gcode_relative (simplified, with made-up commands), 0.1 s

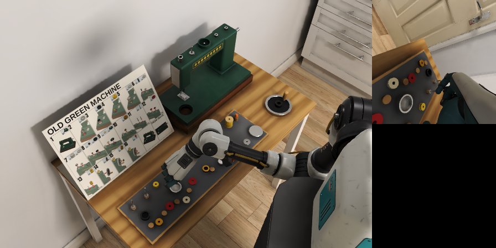R 457 -218 95, 41 -15 -90, 35 94 0, 36, tips 16 10 117, 16 79 111, 6 44 74, -10 40 66, -21 39 60. Base. Camera 261 391 1222, 15 -59 -80, -97 -24 0

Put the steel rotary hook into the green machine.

G91 G1 X0.0 Y0.4 Z-12.3 A0.0 B0.0 C0.0 S22.9
M100 (thumb) -0.3 -1.2 -0.1
M100 (index) 0.3 -0.3 -2.2
